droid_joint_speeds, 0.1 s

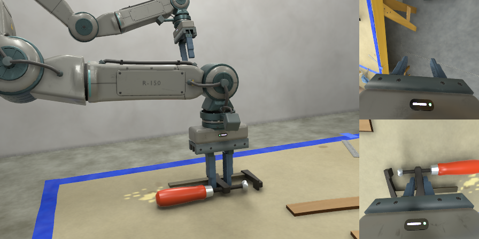R joints 13 23 70 17 -86 -93, 514 -469 13, -3 -8 -100, -100 8 2, 22. L joints 41 -3 62 20 -103 6, 694 133 213, -2 -37 -93, 0 93 -37, 60. Torso joints 888. Camera 224 -1053 330, 32 91 -26, 94 -35 -5

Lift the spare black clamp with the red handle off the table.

[-0.03, 0.05, 0.23, 0.05, -0.19, 0.05, 1.00, -0.06, -0.03, 0.05, 0.17, 0.05, 0.04, 0.46, 0.000]
